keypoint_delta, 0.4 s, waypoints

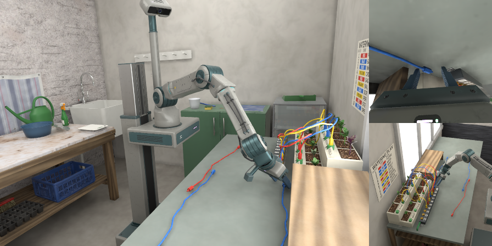R 350 454 848, 57 77 29, -44 -1 90, 55. Base. Camera 472, -1 23 97, 100 6 0

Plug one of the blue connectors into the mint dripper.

R500500499475500551524501452 B500500500
